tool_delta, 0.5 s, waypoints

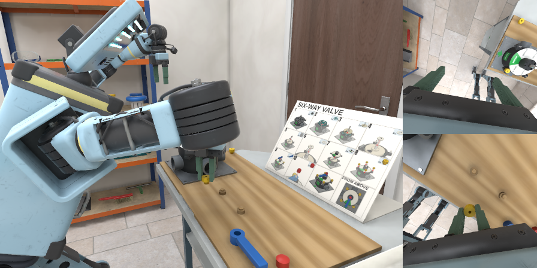R 4 336 716, 0 100 1, 95 0 -31, 24. L -190 96 1250, 0 100 0, 48 0 -88, 110. Base. Camera 442, -1 28 96, 100 3 0

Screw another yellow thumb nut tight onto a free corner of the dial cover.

R615417447500501432477 L500500500
